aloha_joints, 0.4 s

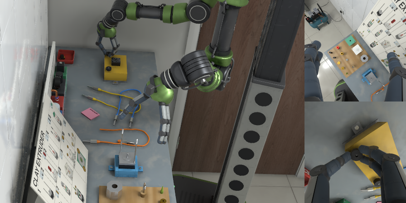R joints -1 12 71 -10 -51 -164, 571 -225 66, -13 0 -99, -97 19 13, 13, tips 0 -15 143, 12 15 146, -12 15 146. L joints 80 -6 136 48 -102 86, 249 584 364, 23 51 -83, 91 -42 0, 126, tips 0 75 145, 12 -74 147, -12 -74 147. Torso joints 844. Base. Camera 91 1661 1281, 10 -79 -60, -97 -21 12
[1.392, -0.110, 2.377, 0.845, -1.787, 1.496, 1.00, 0.000, 0.075, 0.145, 0.012, -0.074, 0.147, -0.012, -0.074, 0.147, -0.018, 0.210, 1.234, -0.167, -0.892, -2.869, 0.10, 0.000, -0.015, 0.143, 0.012, 0.015, 0.146, -0.012, 0.015, 0.146, 0.844, 0.000, 0.000, 0.000]

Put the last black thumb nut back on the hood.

[1.391, -0.110, 2.377, 0.843, -1.786, 1.496, 1.00, 0.000, 0.075, 0.145, 0.012, -0.074, 0.147, -0.012, -0.074, 0.147, -0.018, 0.211, 1.223, -0.169, -0.881, -2.867, 0.00, 0.000, 0.012, 0.129, 0.012, -0.014, 0.131, -0.012, -0.012, 0.132, 0.844, 0.000, 0.000, 0.000]
